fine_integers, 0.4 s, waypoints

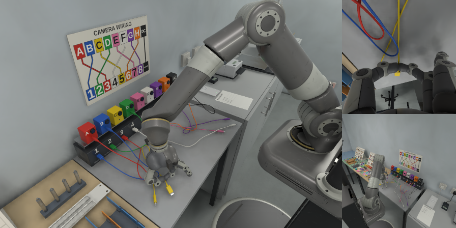R 368 424 883, -9 -4 -99, -15 -99 5, 0, tips 0 -12 158, 30 103 173, 0 7 161, -30 97 175. Base. Camera 1 725 1558, 59 -54 -60, -67 -75 1
36756,42425,88267,30871,-2372,-1416,0,0,-1235,15751,3034,10328,17319,0,664,16072,-3035,9734,17541,0,0,0

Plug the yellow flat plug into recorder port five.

36898,38009,87475,30851,-43,-1395,0,0,-365,15258,3034,10794,17012,0,-845,15101,-3034,9454,17615,5,0,-2
